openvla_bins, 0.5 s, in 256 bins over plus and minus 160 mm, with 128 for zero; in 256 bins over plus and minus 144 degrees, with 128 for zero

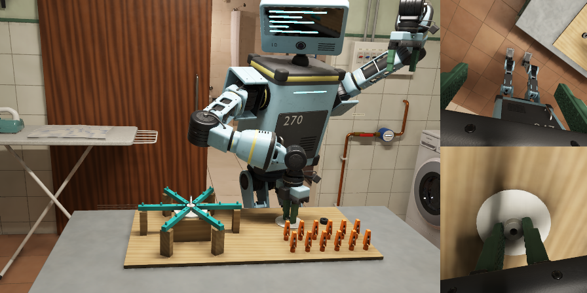R 229 235 1247, -3 96 27, 52 25 -81, 23. L 636 -275 1330, -4 96 27, -88 9 -47, 110. Base. Camera 1445, 4 -96 -27

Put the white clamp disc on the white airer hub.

122 107 120 128 128 128 0 128 128 128 128 128 128 255 128 128 128
